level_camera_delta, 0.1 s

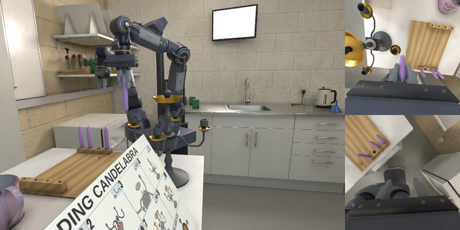R -448 88 1284, -9 99 -9, -71 0 71, 60. L -195 46 825, 0 100 0, -99 0 13, 20. Base. Camera 1330, 0 20 98, 100 1 0

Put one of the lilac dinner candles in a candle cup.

R500500500 L529508471499488499480 B500500500
